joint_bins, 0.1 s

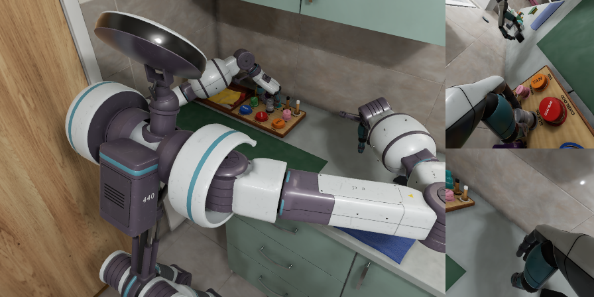R joints 102 71 -89 110 -120 56 -136, 716 -371 113, 0 0 -100, 100 7 0, 40, tips 21 28 153, 30 88 154, 6 88 155. L joints 71 28 -41 85 68 -74 -51, 828 96 71, 28 5 -96, -16 99 0, 18, tips 21 -31 153, 23 -82 155, 9 -56 79. Torso joints 502. Base. Camera -392 -560 1004, 59 46 -66, 58 -81 -5

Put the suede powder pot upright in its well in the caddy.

128 128 128 128 128 128 128 86 128 128 128 128 128 128 128 128 128 128 128 128 128 128 128 128 5 128 128 128 128 128 128 128 128 128 128 128 128 128
